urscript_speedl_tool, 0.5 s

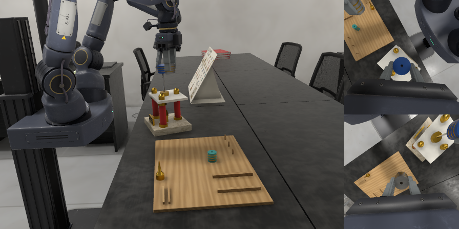R -17 182 1119, 0 100 0, 44 0 90, 34. L -49 211 1314, -23 90 -37, -84 0 54, 45. Base. Camera 483, -2 31 95, 100 6 0

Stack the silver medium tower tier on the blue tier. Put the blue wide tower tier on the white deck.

speedl(in_tool([0.000, 0.000, 0.000, 0.00, 0.00, 0.00]), a=5) # right
rq_move(191) # right
speedl(in_tool([-0.029, 0.000, 0.056, 0.00, 0.00, 0.00]), a=5) # left
rq_move(165) # left
set_base([0.000, 0.000, 0.000])
